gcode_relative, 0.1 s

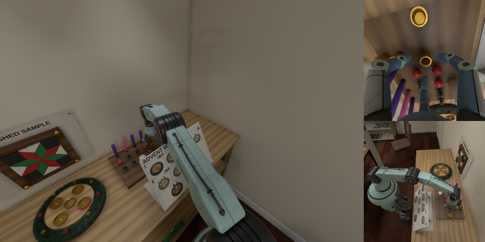R 657 -197 91, 0 0 -100, -74 68 0, 63, tips 0 -40 146, 34 20 147, -34 20 146. Base. Camera 30 148 782, 56 -57 -60, -71 -70 0

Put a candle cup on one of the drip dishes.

G4 P0
